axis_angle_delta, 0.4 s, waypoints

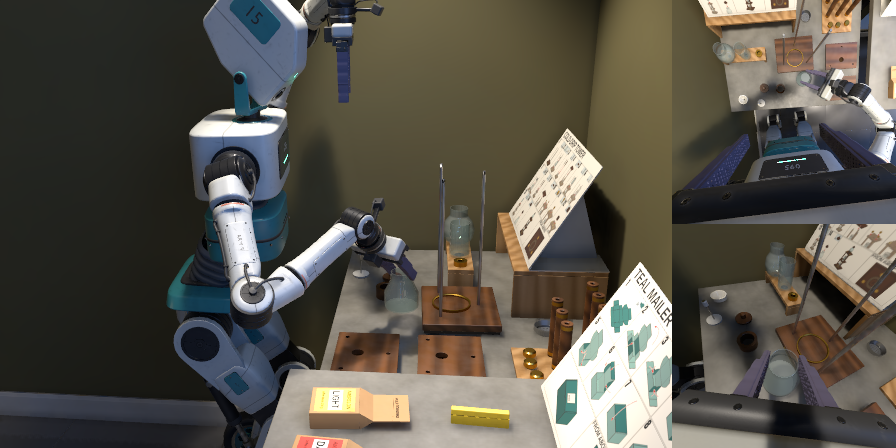R 438 -131 856, 40 58 -71, 82 -57 1, 50. L 303 4 1278, 0 0 -100, 0 -100 0, 128. Base. Camera 373 -1701 1555, -6 94 -34, 100 5 -3

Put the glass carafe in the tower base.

right position: 2.6 0.7 1.0; rotation: 0.02 0.01 -1.00 27.6; gripper: 4.1
left position: 0.0 0.0 0.0
base: 0.0 0.0 0.0
